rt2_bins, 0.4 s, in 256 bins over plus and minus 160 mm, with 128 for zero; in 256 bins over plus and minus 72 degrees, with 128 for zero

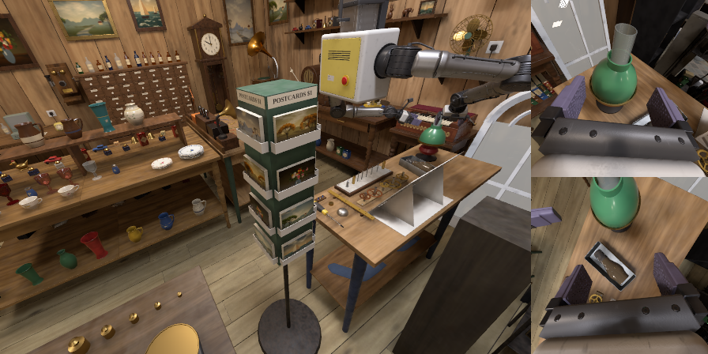R 544 -177 312, 37 37 -86, 70 -71 0, 94. L 580 27 261, 72 -63 -31, -66 -75 0, 94. Base. Camera -806 -933 787, 27 80 -53, 93 -37 -8

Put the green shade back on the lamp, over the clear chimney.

1 128 128 128 128 128 128 0 128 128 128 128 128 128 1 128 128 128
